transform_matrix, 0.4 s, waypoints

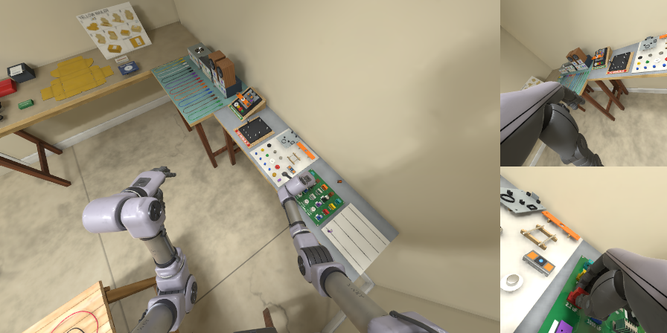R 524 -327 41, 5 -5 -100, 52 -85 7, 4, tips 13 38 123, 21 57 125, 5 57 125, -12 43 56, -28 40 51. L 428 264 373, 7 6 -100, -99 15 -6, 96, tips 15 12 123, 26 -105 124, 5 -106 125, -16 -106 122, -40 -102 103. Base. Head -6 64. Camera 222 -7 930, 43 -4 -90, -10 -100 0
right matrix: 0.850 0.524 0.049 0.524 0.526 -0.849 -0.048 -0.327 0.016 0.067 -0.998 0.041; gripper: 0.004; thumb: 0.013 0.038 0.123; index: 0.021 0.057 0.125; middle: 0.005 0.057 0.125; ring: -0.012 0.043 0.056; little: -0.028 0.040 0.051
left matrix: -0.149 -0.987 0.066 0.428 -0.986 0.153 0.061 0.264 -0.070 -0.056 -0.996 0.373; gripper: 0.096; thumb: 0.015 0.012 0.123; index: 0.026 -0.105 0.124; middle: 0.005 -0.106 0.125; ring: -0.016 -0.106 0.122; little: -0.040 -0.102 0.103
base: 0.000 0.000 0.000
head: -0.099 1.122

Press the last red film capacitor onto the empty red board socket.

right matrix: 0.849 0.526 0.040 0.522 0.527 -0.848 -0.044 -0.327 0.011 0.059 -0.998 0.040; gripper: 0.000; thumb: 0.023 0.084 0.091; index: 0.019 0.029 0.110; middle: 0.005 0.030 0.108; ring: -0.012 0.042 0.056
left matrix: -0.149 -0.987 0.065 0.428 -0.986 0.153 0.062 0.265 -0.071 -0.055 -0.996 0.373
